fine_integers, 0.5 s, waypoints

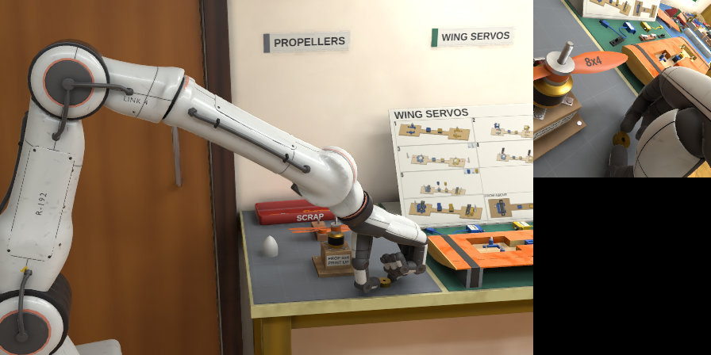R 675 34 -2, 6 0 -100, 97 22 6, 9, tips 25 44 154, 25 89 157, 9 61 105, -14 57 94, -30 55 84. Camera 189 -828 517, 27 92 -29, 96 -30 -3
67531,3354,-176,19274,24185,611,936,2466,4429,15443,2471,8858,15716,869,6131,10488,-1428,5705,9384,-3022,5544,8413

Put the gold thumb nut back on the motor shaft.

67532,3390,-358,19276,24191,609,0,2564,4983,15223,2639,8004,15382,869,6132,9989,-1428,5705,8984,-2930,5642,7986
